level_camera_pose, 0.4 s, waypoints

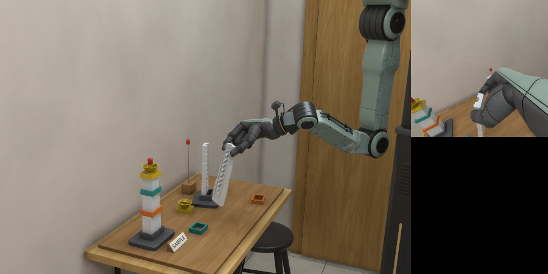R 85 440 1452, -72 63 -30, -44 -6 90, 19, tips 19 29 148, 21 82 150, 9 53 76, -14 52 68. Camera 702, 0 27 96, 100 -1 0
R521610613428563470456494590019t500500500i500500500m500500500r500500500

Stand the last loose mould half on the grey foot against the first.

R524607637417556507500488599004t503528491i504471490
